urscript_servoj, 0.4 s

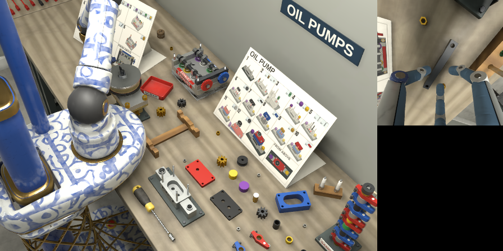R joints -44 52 30 100 -40 39 -82, 252 435 55, 1 -1 -100, -100 2 -1, 41, tips 0 -29 147, 24 14 146, -24 14 147. Torso joints 583. Base. Camera -187 -869 1236, 38 55 -74, 83 -56 1
servoj([-0.7743, 0.9142, 0.5175, 1.7507, -0.6947, 0.6725, -1.4387])
rq_move(181)
set_thumb([0.000, -0.029, 0.147])
set_index([0.024, 0.014, 0.146])
set_middle([-0.024, 0.014, 0.147])
set_torso([0.583])
set_base([0.000, 0.000, 0.0000])

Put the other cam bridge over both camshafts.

servoj([-0.7966, 0.9706, 0.4895, 1.7245, -0.7225, 0.6403, -1.4296])
rq_move(179)
set_thumb([0.000, -0.030, 0.147])
set_index([0.025, 0.014, 0.146])
set_middle([-0.025, 0.015, 0.146])
